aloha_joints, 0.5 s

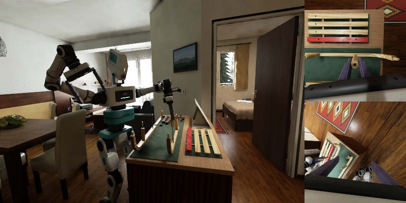R joints -5 115 33 80 -50 101 -128, 408 -435 445, 27 32 -91, -60 -68 -41, 128. L joints 100 5 -90 52 -91 95 -101, 605 61 232, 13 8 -99, 54 -84 0, 26. Torso joints 388. Base. Camera 1139 -813 504, -63 76 -14, 77 63 -5
[1.754, 0.082, -1.575, 0.900, -1.585, 1.661, -1.762, 0.20, -0.092, 2.003, 0.574, 1.395, -0.866, 1.756, -2.241, 1.00, 0.388, 0.000, 0.000, 0.000]

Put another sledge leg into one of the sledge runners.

[1.601, 0.110, -1.640, 0.970, -1.660, 1.508, -1.706, 0.00, -0.092, 2.003, 0.574, 1.396, -0.867, 1.756, -2.241, 1.00, 0.388, 0.000, 0.000, 0.000]
